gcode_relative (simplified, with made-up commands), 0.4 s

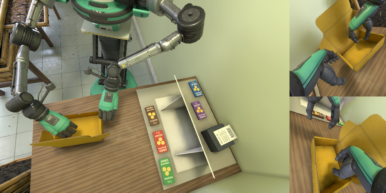R 606 -58 935, 1 4 -100, 40 91 4, 26, tips 15 26 124, 21 67 125, 4 67 125, -12 68 121, -27 70 109. L 516 94 970, 4 -11 -99, -100 2 -4, 67, tips 15 -6 124, 21 -88 125, 4 -88 125, -12 -88 122, -27 -90 109. Base. Camera 711 230 1606, -42 7 -91, -9 99 12

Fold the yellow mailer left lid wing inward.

T1 G91 G1 X5.5 Y9.9 Z-68.6 A-0.1 B0.2 C3.8 S26.1
T2 G91 G1 X-0.8 Y28.4 Z8.2 A-1.7 B0.3 C16.3 S66.7
